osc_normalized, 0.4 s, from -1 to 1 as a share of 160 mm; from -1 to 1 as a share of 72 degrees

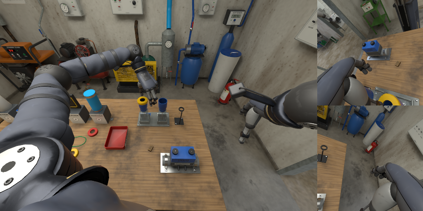R 445 -95 347, 0 0 -100, 100 0 0, 96, tips 15 -12 123, 21 106 124, 4 106 125, -13 107 122, -28 104 102. L 492 307 247, 0 0 -100, 38 92 0, 77, tips 15 -1 125, 23 -93 126, 6 -93 125, -10 -40 66, -21 -39 59. Base. Camera 121 39 668, 61 33 -72, 47 -88 0

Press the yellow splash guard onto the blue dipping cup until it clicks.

[0.000, 0.000, 0.000, 0.000, 0.000, 0.000, -1.00, 0.000, 0.000, 0.000, 0.000, 0.000, 0.000, 0.000, 0.000, 0.000, 0.000, 0.000, 0.000, 0.000, 0.000, 0.000, -0.355, 0.272, -0.162, 0.002, 0.002, 0.231, -0.60, 0.000, 0.000, 0.000, 0.000, 0.000, 0.000, 0.000, 0.000, 0.000, 0.000, 0.000, 0.000, 0.000, 0.000, 0.000, 0.000, 0.000, 0.000]
